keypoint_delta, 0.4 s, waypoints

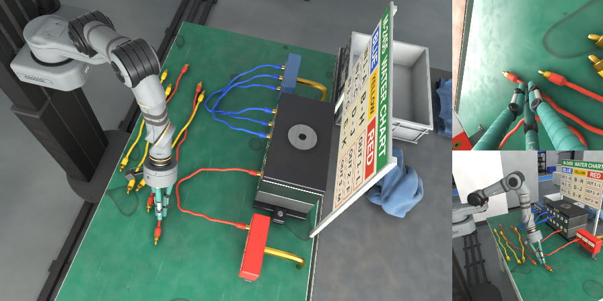R -153 1058 335, -5 85 -52, -82 27 51, 9. Base. Camera 1081, 5 88 48, 100 -6 0

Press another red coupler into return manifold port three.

R500500500514495491486504509 B500500500
